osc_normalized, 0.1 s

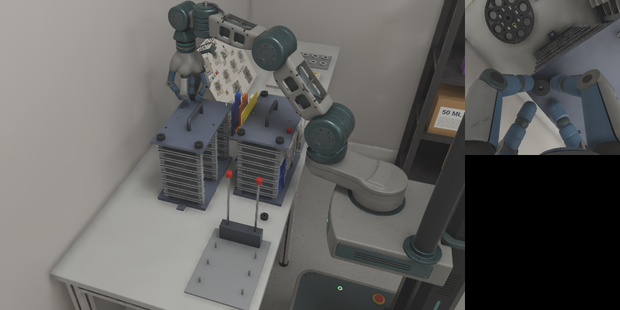R 681 -134 250, 0 0 -100, -19 98 0, 35, tips 0 -29 158, 28 0 158, 0 25 157, -26 0 157. Base. Camera 166 965 951, 25 -75 -62, -95 -32 1

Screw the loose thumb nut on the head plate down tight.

[-0.048, -0.010, -0.001, 0.000, 0.000, 0.000, 0.60, 0.000, 0.000, 0.000, 0.000, 0.000, 0.000, 0.000, 0.000, 0.000, 0.000, 0.000, 0.000, 0.000, 0.000, 0.000]
